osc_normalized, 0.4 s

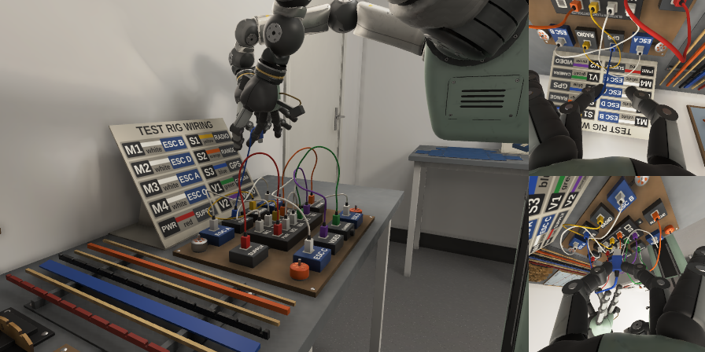R 559 -36 244, -43 31 -85, -63 -78 4, 10, tips 0 -15 146, 23 103 129, 0 13 144, -23 103 129. L 481 155 232, 45 -10 -89, 4 99 -9, 28, tips 0 22 145, 23 -103 129, 0 -24 148, -23 -100 131. Base. Camera 73 780 317, 49 -85 -21, -87 -50 0

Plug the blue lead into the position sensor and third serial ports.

[-0.378, 0.054, -0.013, 0.076, -0.035, 0.634, 1.00, 0.000, 0.000, 0.000, 0.000, 0.000, 0.000, 0.000, 0.000, 0.000, 0.000, 0.000, 0.000, 0.040, 0.296, -0.025, 0.033, 0.454, -0.063, 0.80, 0.000, 0.000, 0.000, 0.000, 0.000, 0.000, 0.000, 0.021, -0.011, 0.000, 0.000, 0.000, 0.000, 0.000, 0.000]
